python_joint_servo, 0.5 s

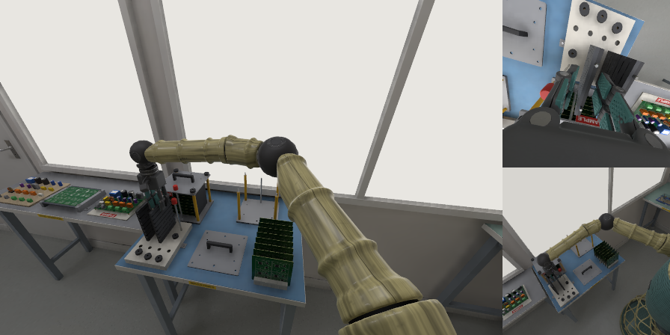R joints 102 4 77 69 106 84 -92, 831 187 1051, 0 0 -100, 43 90 0, 36. Torso joints 679. Base. Camera 138 -24 1555, 85 -23 -48, -26 -97 0
arm.servo_j([1.781, 0.069, 1.347, 1.204, 1.847, 1.458, -1.599])
arm.gripper.move(0.036)
torso.move(0.679)
base.move(0.000, 0.000, 0.000)

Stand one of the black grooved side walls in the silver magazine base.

arm.gripper.move(0.000)
